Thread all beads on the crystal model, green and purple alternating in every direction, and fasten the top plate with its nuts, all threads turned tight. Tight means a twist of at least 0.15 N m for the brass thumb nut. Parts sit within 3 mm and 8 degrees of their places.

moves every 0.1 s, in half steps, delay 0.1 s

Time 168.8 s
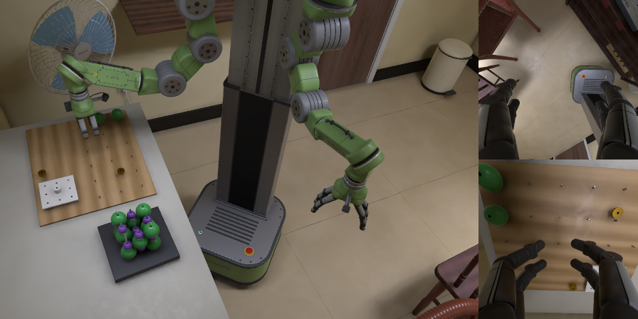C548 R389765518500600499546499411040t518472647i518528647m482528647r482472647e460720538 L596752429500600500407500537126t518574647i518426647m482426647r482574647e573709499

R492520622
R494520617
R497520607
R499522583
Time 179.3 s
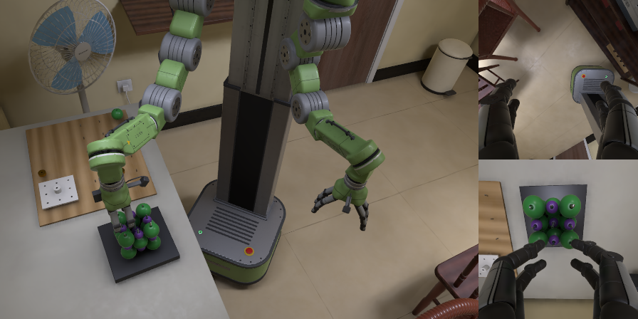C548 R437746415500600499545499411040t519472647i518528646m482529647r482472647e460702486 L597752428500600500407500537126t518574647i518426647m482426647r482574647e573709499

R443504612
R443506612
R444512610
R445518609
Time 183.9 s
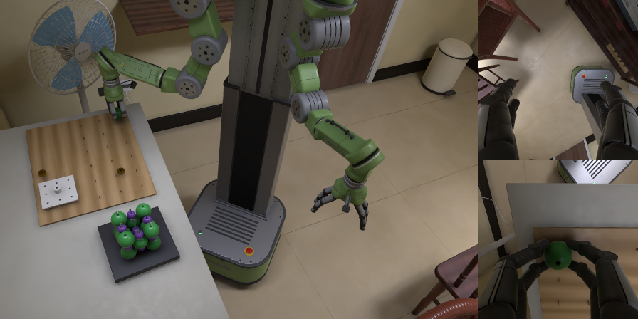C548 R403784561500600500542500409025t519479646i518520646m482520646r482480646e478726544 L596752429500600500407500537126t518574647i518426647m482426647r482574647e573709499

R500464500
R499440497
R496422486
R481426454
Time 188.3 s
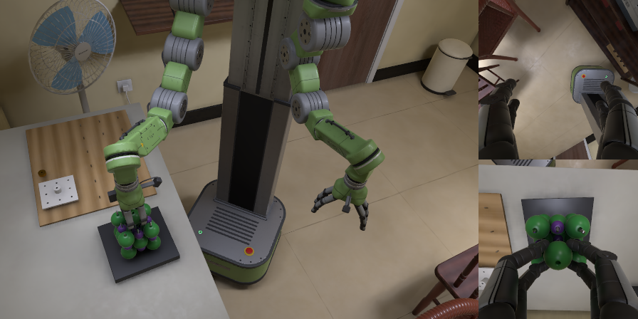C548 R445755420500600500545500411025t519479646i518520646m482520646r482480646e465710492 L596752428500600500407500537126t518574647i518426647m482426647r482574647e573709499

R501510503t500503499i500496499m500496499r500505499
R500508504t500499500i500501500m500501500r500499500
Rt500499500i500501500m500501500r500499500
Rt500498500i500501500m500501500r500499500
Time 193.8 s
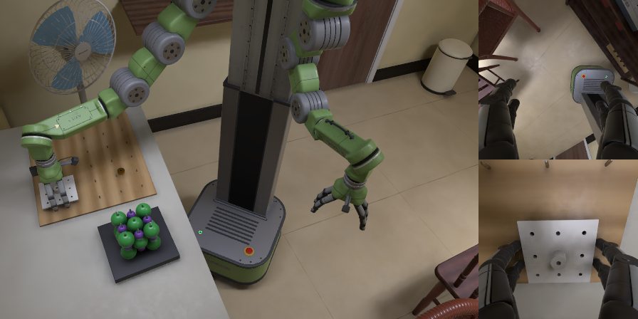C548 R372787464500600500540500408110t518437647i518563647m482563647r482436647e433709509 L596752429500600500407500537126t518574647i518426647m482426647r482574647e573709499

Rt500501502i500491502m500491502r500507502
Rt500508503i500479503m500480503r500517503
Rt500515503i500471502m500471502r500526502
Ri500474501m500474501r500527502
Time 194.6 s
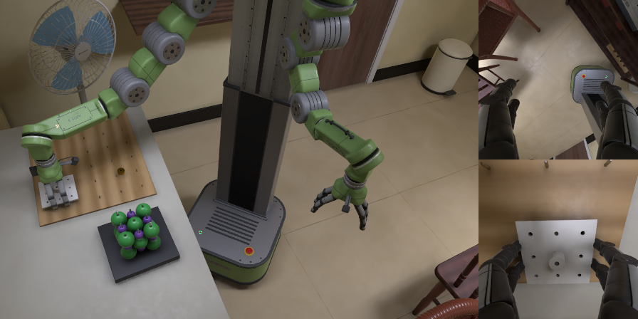C548 R372786464500600500540500408106t518437648i518559647m482559647r482437647e433709510 L596752429500600500407500537126t518574647i518426647m482426647r482574647e573709499

R504412500
R518400491
R538400479
R566420460501498498500
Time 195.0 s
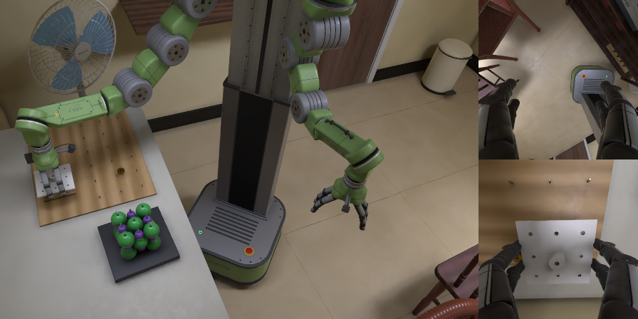C548 R374769463500600499540500408106t518437648i518559647m482559647r482437647e435710511 L596751429500600500407500537126t518574647i518426647m482426647r482574647e573709499

R590444446
R600460440503498499500
R603462439
R603466439501496498500
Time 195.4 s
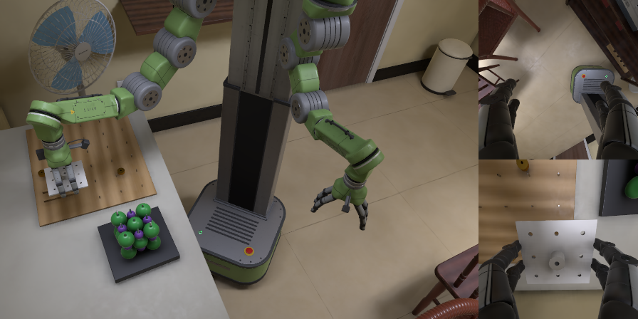C548 R391756452499600500541500409106t518437648i518559647m482559647r482437647e443711507 L596752429500600500407500537126t518574647i518426647m482426647r482574647e573709499

R603470439
R604480437
R605488438499498497500
R605496438
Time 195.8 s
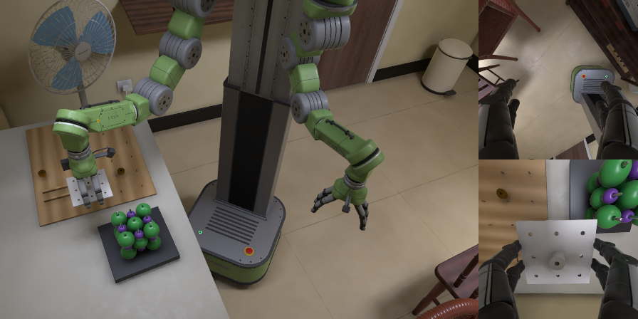C548 R413750439499600500543500410106t518437648i518559647m482559647r482437647e452711501 L596752429500600500407500537126t518574647i518426647m482426647r482574647e573709499

R603500439500498500500
R595502444500496500500
R585502450
R564500464
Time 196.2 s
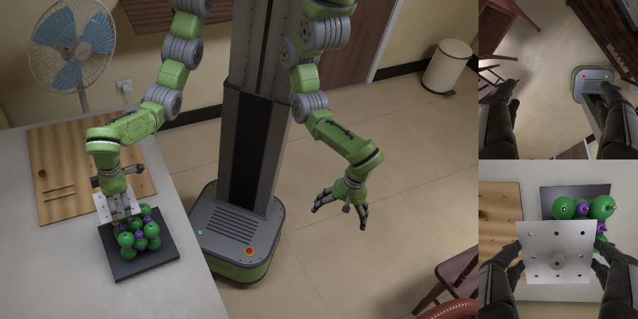C548 R435750426499600501544501410106t518437648i518559647m482559647r482437647e461710495 L596752428500600500407500537126t518574647i518426647m482426647r482574647e573709499

R542498477
R521498491
hold
hold
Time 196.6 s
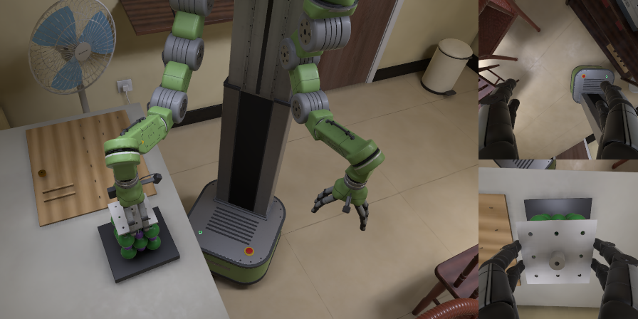C548 R445750419499600501545501411106t518437648i518559647m482559647r482437647e465709491 L597752428500600500407500537126t518574647i518426647m482426647r482574647e573709499

R498498504498500499500
hold
hold
hold
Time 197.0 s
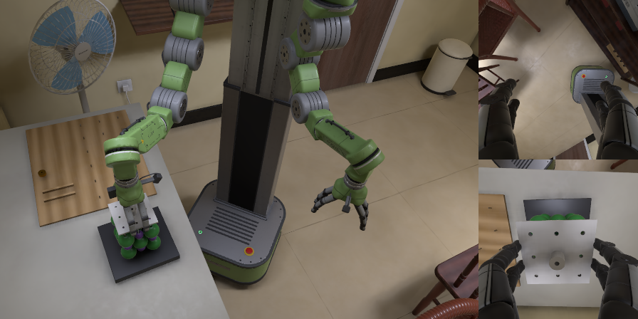C548 R445750420500600500545500411106t518437648i518559647m482559647r482437647e465709492 L596752428500600500407500537126t518574647i518426647m482426647r482574647e573709499

hold
R498498504
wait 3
R500508500
R501516498r500529502
R502516501
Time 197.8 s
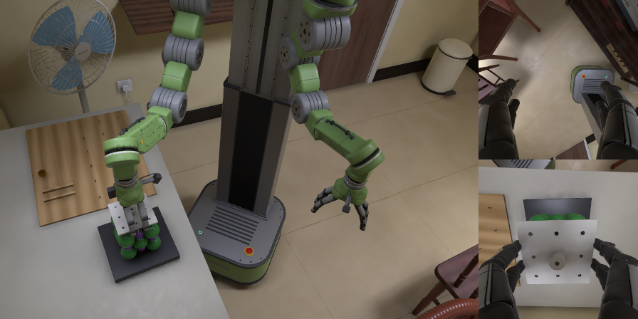C548 R445751420500600500545500411106t518437648i518559647m482559647r482437647e465709492 L596752428500600500407500537126t518574647i518426647m482426647r482574647e573709499

R501512503
R500512504
R498514504
R500516504
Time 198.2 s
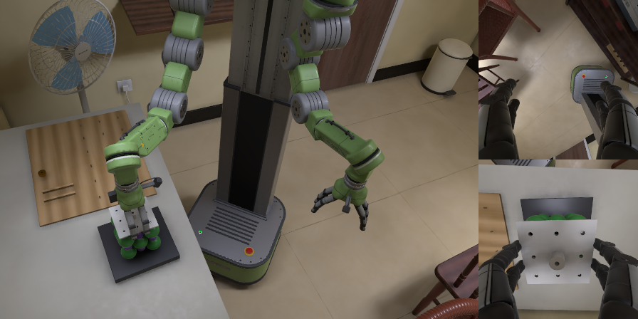C548 R445755419500600500545500411106t518437648i518559647m482559647r482437647e465710492 L596752428500600500407500537126t518574647i518426647m482426647r482574647e573709499

R501514503
R499510502
R499506502t500511501i500482501m500482501r500522502
Rt500504501i500494501m500494501r500507502
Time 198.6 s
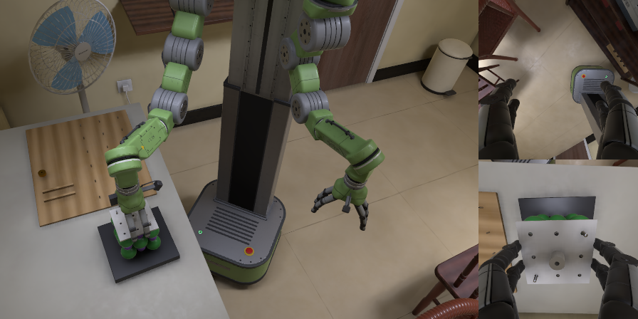C548 R445758419500600500545500411106t518437648i518559647m482559647r482437647e465711493 L596752428500600500407500537126t518574647i518426647m482426647r482574647e573709499

Rt500499500i500501500m500501500r500499500
Rt500499500i500501500m500501500r500499500
R501498503t500499500i500501500m500501500r500499500
Rt500498500i500502500m500502500r500498500
Rt500496500i500504500m500503500r500496500
Rt500497500m500503500r500497500
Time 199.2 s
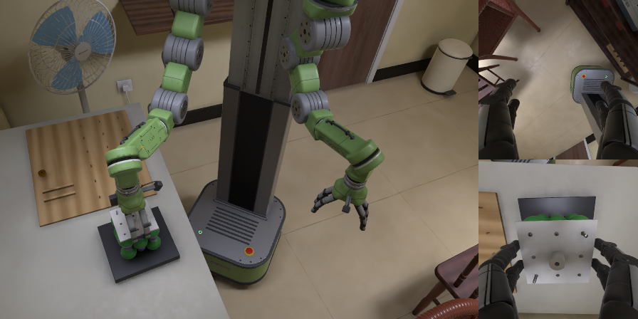C548 R445758419500600500545500411112t518434647i518562647m482562647r482434647e465711493 L596752428500600500407500537126t518574647i518426647m482426647r482574647e573709499

Rt500499500i500503500m500504500r500499500
Ri500502500
Ri500502500m500502500
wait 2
R499486502t500500499
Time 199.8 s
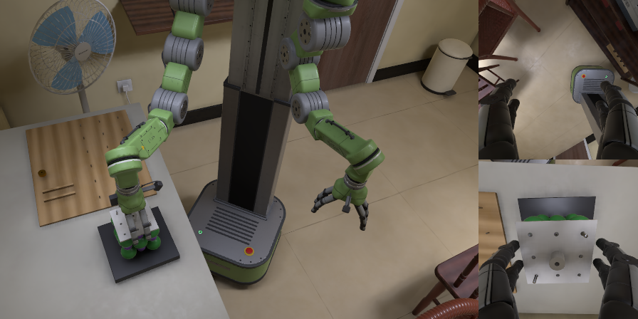C548 R445758419500600500545500411120t518432647i518568647m482568647r482432647e465711493 L596752428500600500407500537126t518574647i518426647m482426647r482574647e573709499

R499472502
R501460503
R496456507500498500500t500503500i500498500m500498500r500502500
R477456517500490500500t500509500i500492500m500492500r500508500
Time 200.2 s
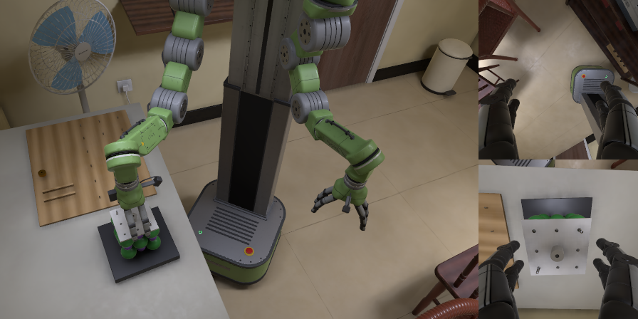C548 R445752419500600499545500411120t518432646i518568647m482568647r482432647e465710492 L596752428500600500407500537126t518574647i518426647m482426647r482574647e573709499

R455464533501480498500t500512500i500489500m500489500r500511500
R436480548501464498500t500510500i500489500m500489500r500511500
R426496554502452501500t500506500i500489500m500489500r500511500
R422504558502446501500t500504500i500489500m500489500r500511500
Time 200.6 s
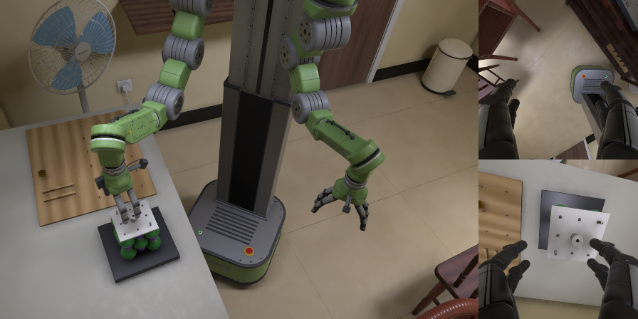C548 R435746427500600499562499422095t518445647i518556647m482556647r482444647e461709495 L597752428500600500407500537126t518574647i518426647m482426647r482574647e573709499

R422506558500444500500t500505500i500489500m500489500r500511500
R423510556500444500500t500506500i500489500m500489500r500511500
R425514555502444501500t500508500i500488500m500489500r500512500
R426518554502444501500t500508500i500488500m500488500r500512500
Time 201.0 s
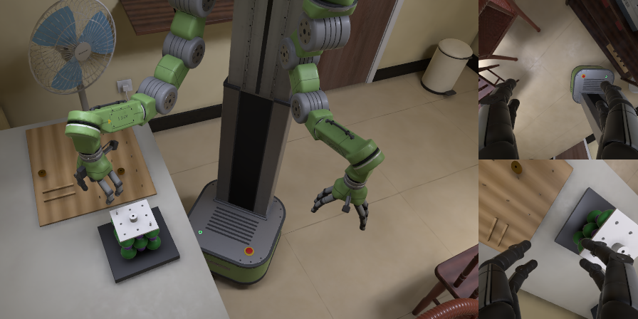C548 R417748438501600499589499454075t518451647i518542647m482542647r482458647e455709502 L596752429500600500407500537126t518574647i518426647m482426647r482574647e573709499

R426524554499444502500t500509500i500488500m500488500r500512500
R426526554499446502500t500508500i500488500m500488500r500512500
R428528555501446503500t500511500i500493500m500493500r500507500
R428526555501444503500t500512500i500494500m500494500r500506500
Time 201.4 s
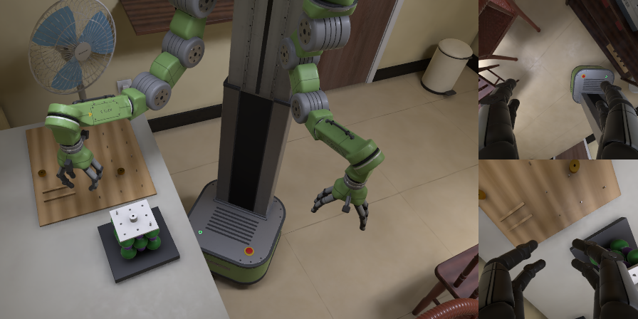C548 R401753450501600500600499494050t518462647i518528647m482528647r482472647e449710507 L596752429500600500407500537126t518574647i518426647m482426647r482574647e573709499

R428526555500444500500t500512500i500496500m500496500r500504500
R426526554500444500500t500502500i500495499m500495499r500505499
R426526554499446502500t500506498i500487496m500487496r500513496
R428526555499446502500t500501500i500499500m500499500r500501500
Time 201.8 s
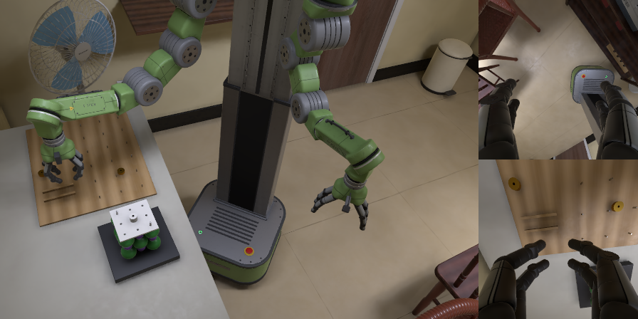C548 R385760461501600500593499536034t518473647i518522646m482522646r482478646e442709511 L596752429500600500407500537126t518574647i518426647m482426647r482574647e573709499

R428524555499444502500t500507499i500494499m500494499r500506499
R429524553499444502500t500502501i500506502m500506502r500494502
R429526553498446504500
R433528548499454502500m500505501
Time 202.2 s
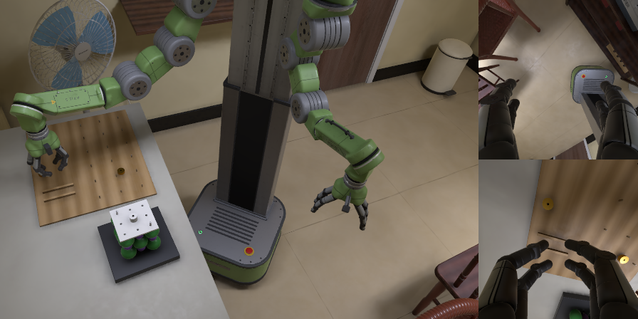C548 R369766472501600500571499571025t518478646i518519646m482519646r482481646e434706514 L596752429500600500407500537126t518574647i518426647m482426647r482574647e573709499

R443526542499466502500
R462524529501480503500
R479522518501492503500
R492512507
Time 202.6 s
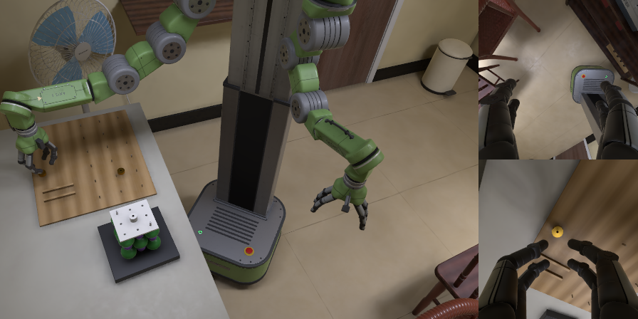C548 R358772480501600500553499585029t518477647i518523647m482523647r482477647e426702516 L596751429500600500407500537126t518574647i518426647m482426647r482574647e573709499

hold
hold
R502496501499500502500
R502500501
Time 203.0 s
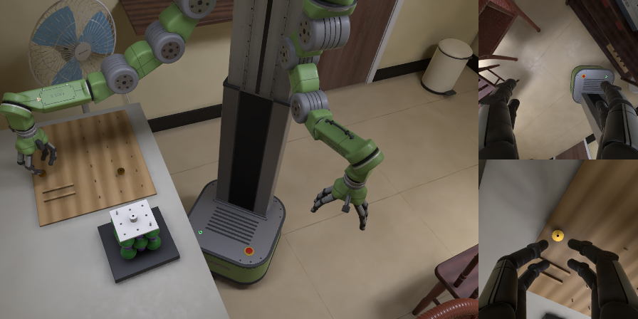C548 R357773481500600500553500585029t518477647i518523647m482523647r482477647e425702516 L596752429500600500407500537126t518574647i518426647m482426647r482574647e573709499

R502514501
R504528502
R504542500
R503548499
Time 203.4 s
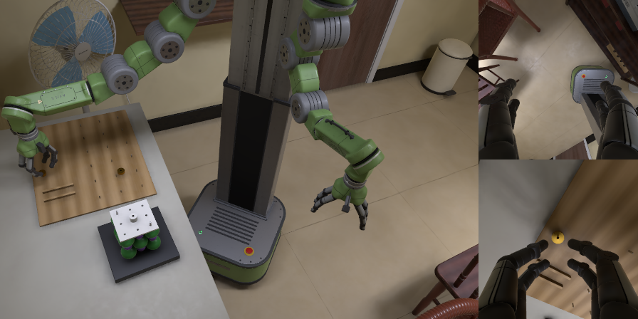C548 R357778481500600500553500585029t518477647i518523647m482523647r482477647e424702516 L596751429500600500407500537126t518574647i518426647m482426647r482574647e573709499

R502540501
R504528502t500503500i500497500m500497500r500503500
R504518502t500509500i500491500m500491500r500509500
R502508501t500502499i500497499m500497499r500503499
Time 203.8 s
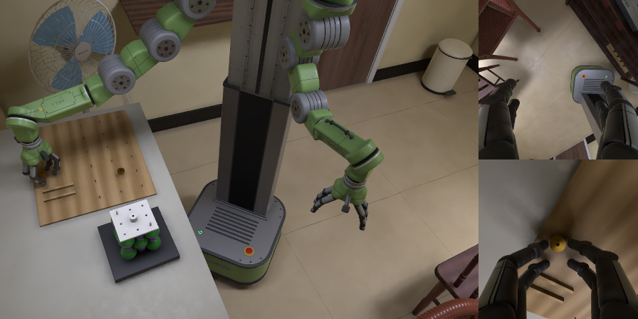C548 R357786480500600500553500585026t518479647i518522647m482521647r482478647e423702515 L596752429500600500407500537126t518574647i518426647m482426647r482574647e573709499

R502504501t500507497i500489496m500489496r500511496
Rt500512495i500481492m500483493r500517493
R502498501t500516494i500477490m500480491r500520491
Ri500478491m500486494r500514494
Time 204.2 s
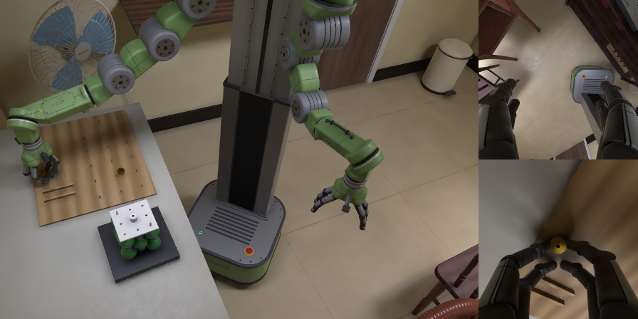C548 R357787480500600500553500585019t518483646i518518646m482507642r482493642e422701514 L596752429500600500407500537126t518574647i518426647m482426647r482574647e573709499

Rt500516494i500477491
hold
Rt500515494
hold
hold
R504498500
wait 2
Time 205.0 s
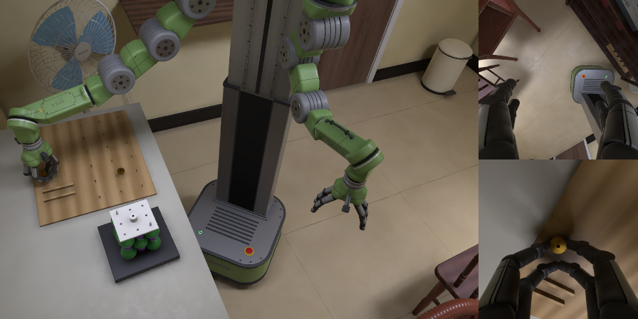C548 R357787480500600500553500585018t518483646i518518646m482506642r482494642e423702515 L596751429500600500407500537126t518574647i518426647m482426647r482574647e573709499

hold
R504482502
R504460502
R508430498500498500500
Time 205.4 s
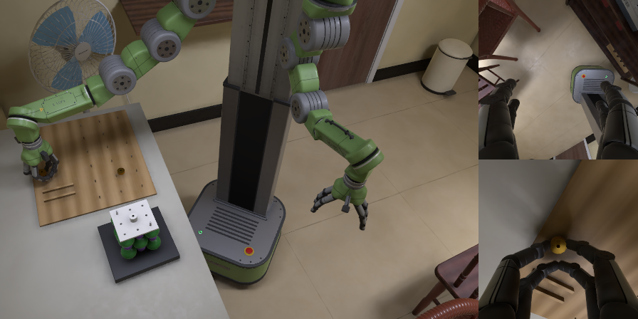C548 R357785480500600500553500585018t518483646i518518646m482506642r482494642e423702515 L596751429500600500407500537126t518574647i518426647m482426647r482574647e573709499

R518410491500494500500
R548414473500478500500
R578430455501458498500
R594448443501442498500
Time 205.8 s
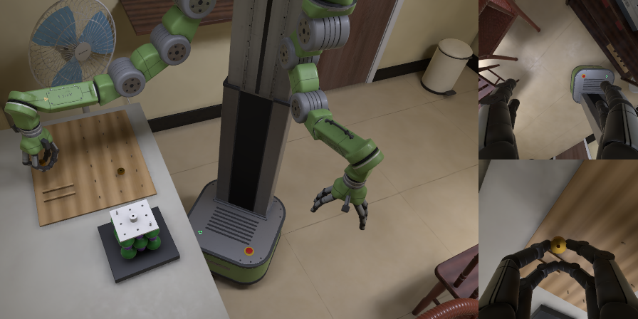C548 R364768476499600499543501590018t518483646i518518646m482506642r482494642e430705516 L596751429500600500407500537126t518574647i518426647m482426647r482574647e573709499

R597458441501436498500
R600464440501434498500
R600466440501432498500
R599466442501432498500
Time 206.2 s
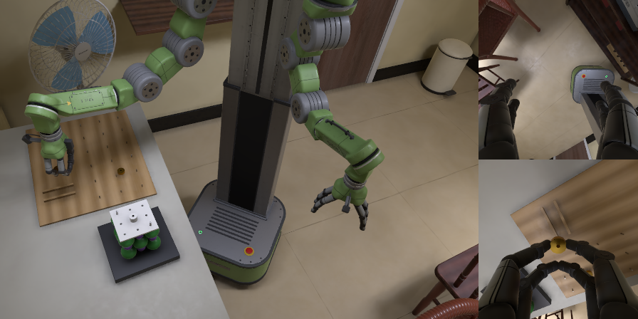C548 R385759463499600499497501600018t518483646i518518646m482506642r482494642e442707514 L596752428500600500407500537126t518574647i518426647m482426647r482574647e573709499

R599464442501432498500
R599464442501432498500
R600466440501432498500
R600470440501434498500
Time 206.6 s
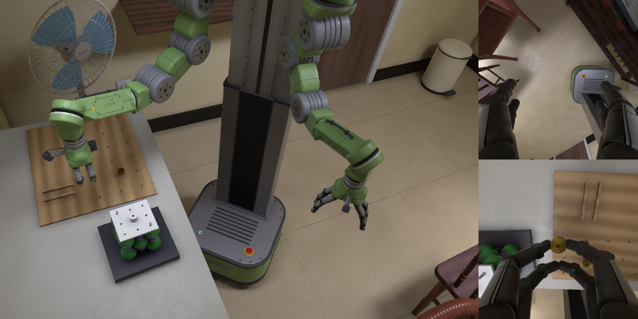C548 R406751451499600500449500586018t518483646i518518646m482506642r482494642e452706511 L596752429500600500407500537126t518574647i518426647m482426647r482574647e573709499

R602476441501434498500
R600484440499432497500
R602492441499434497500
R602498441498434499500
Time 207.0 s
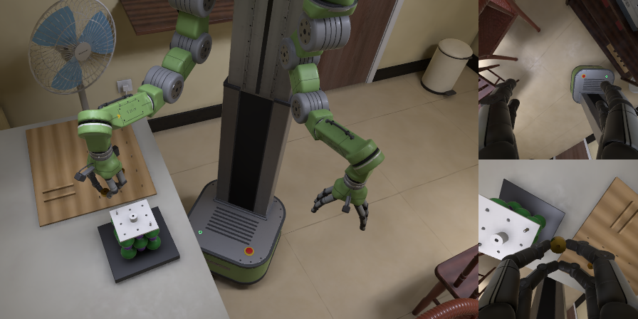C548 R428747438500600500414500551018t518483646i518518646m482506642r482494642e460702506 L596752428500600500407500537126t518574647i518426647m482426647r482574647e573709499

R599500442498436499500
R595502444498446499500
R589502448498458499500
R568502461498472499500
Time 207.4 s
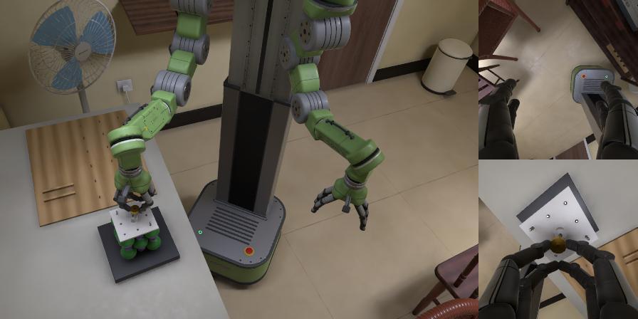C548 R449748425499600500400499509018t518483646i518518646m482506642r482494642e467700500 L596752428500600500407500537126t518574647i518426647m482426647r482574647e573709499

R545500474498484499500
R522498489
hold
hold
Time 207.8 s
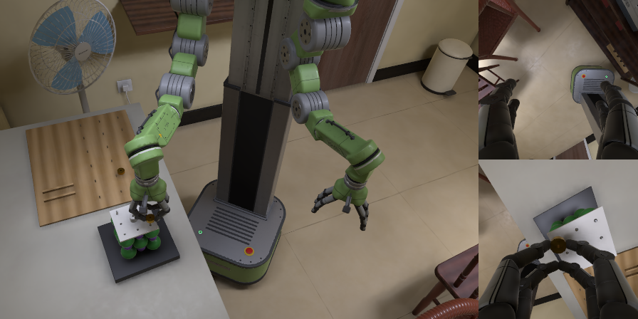C548 R458748419499600500400499498018t518483646i518518646m482506642r482494642e471698495 L597752428500600500407500537126t518574647i518426647m482426647r482574647e573709499

hold
hold
hold
R499500502
R498500504
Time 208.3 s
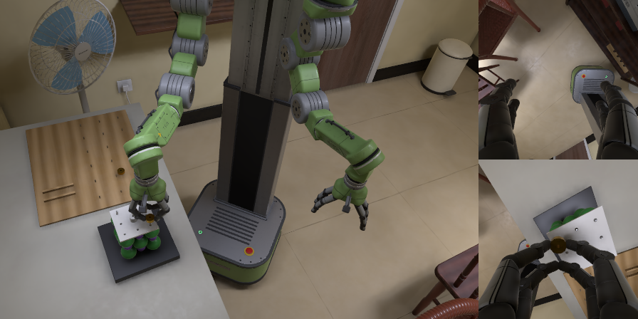C548 R458748420500600500400500499018t518483646i518518646m482506642r482494642e471698495 L597752428500600500407500537126t518574647i518426647m482426647r482574647e573709499

hold
R498498504
hold
hold
R499504502
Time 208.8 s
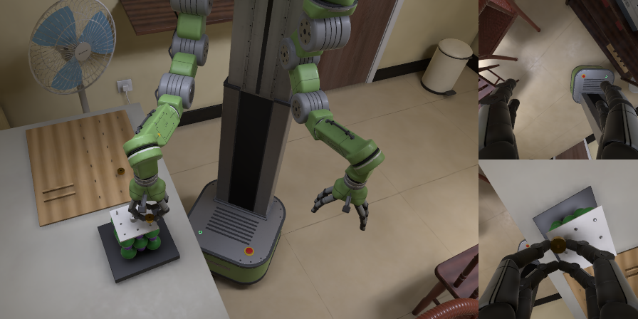C548 R458748420500600499400500499018t518483646i518518646m482506642r482494642e470698495 L596752428500600500407500537126t518574647i518426647m482426647r482574647e573709499

R499510502
R499512502
R499512502500500500500
R501512503
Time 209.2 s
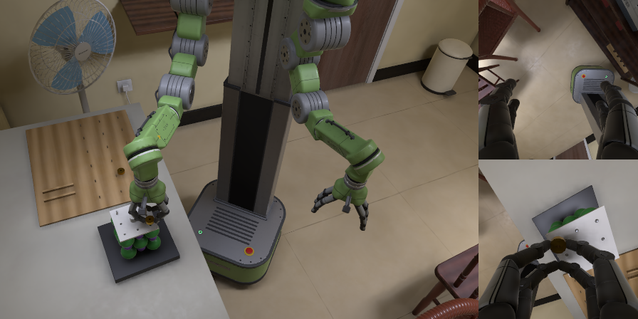C548 R458751420500600500400500499018t518483646i518518646m482506642r482494642e470699495 L597752428500600500407500537126t518574647i518426647m482426647r482574647e573709499

R501512503
R499510502
R499506502
hold
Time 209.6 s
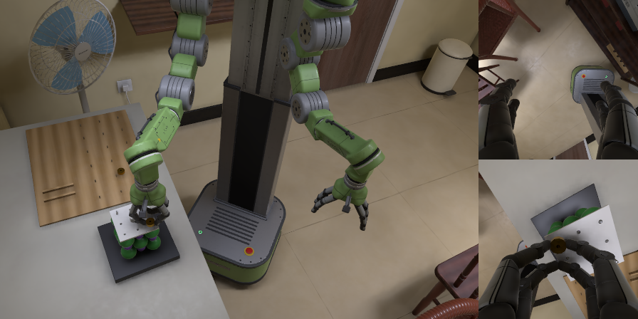C548 R458753420500600500400500499018t518483646i518517646m482506642r482494642e471700495 L596752428500600500407500537126t518574647i518426647m482426647r482574647e573709499

R499500502
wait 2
R504500502500530500500t500513495i500480492m500493497r500507497
R509500500500562500500t500512496i500482493m500494498r500506498
R513500498500584500500t500511496i500483494m500496499r500504499
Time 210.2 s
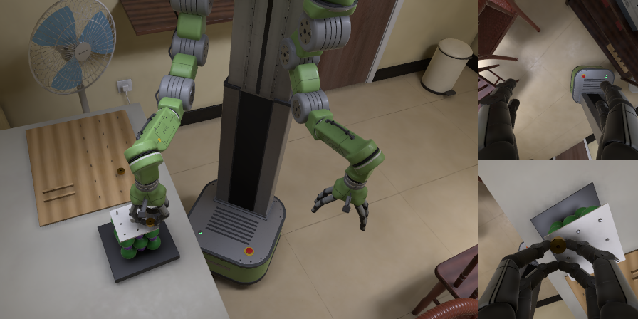C548 R458753420500600500400500507018t518483646i518517646m482506642r482494642e471701495 L597752429500600500407500537126t518574647i518426647m482426647r482574647e573709499

R514500496500600500500i500484494
R513500493500608500500t501510496m500497498r500503498
R510500490500608500500i500485495m500497499r500503499
R508500489500608500500t500509497
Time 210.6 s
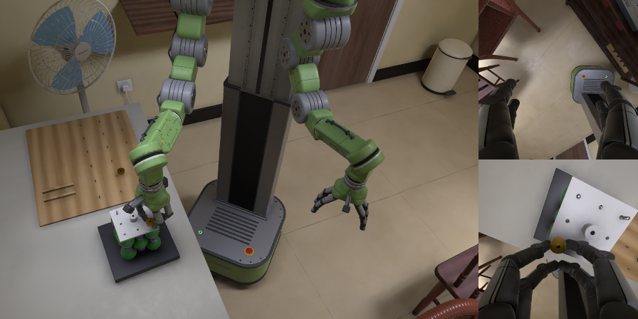C548 R461753418500600500430500571019t518483646i518518646m482506643r482494643e472703494 L596752429500600500407500537126t518574647i518426647m482426647r482574647e573709499

R505500487498608499500m500498499r500502499
R500500487498610499500i500486495
R499500486500610500500
R496502486500608500500
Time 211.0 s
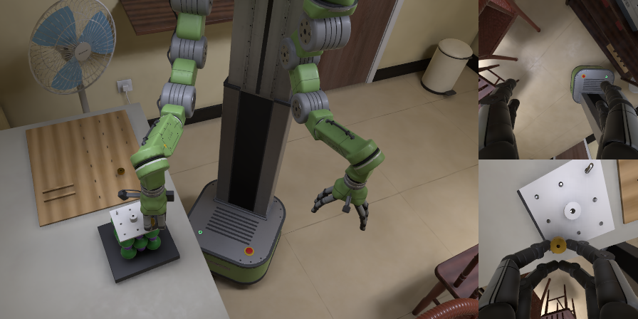C548 R462753415500600500504500600019t518483646i518518647m482507643r482493643e472704491 L597752428500600500407500537126t518574647i518426647m482426647r482574647e573709499

R492500489498608499500
R490500490498608499500
R488500493500608500500
R487500495500610500500
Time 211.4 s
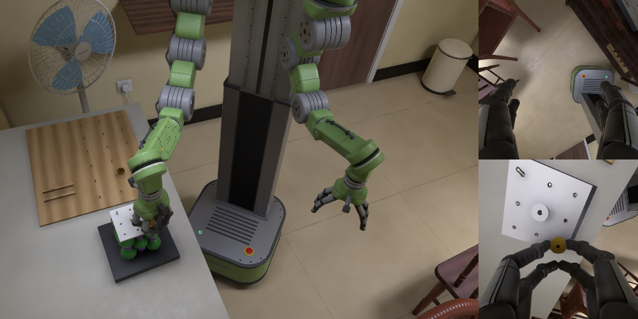C548 R460753412500600500575500566019t518483646i518518646m482507643r482493643e471704488 L596752428500600500407500537126t518574647i518426647m482426647r482574647e573709499

R485500499500610500500
R483500502498610499500
R484500505498608499500
R485500508500608500500
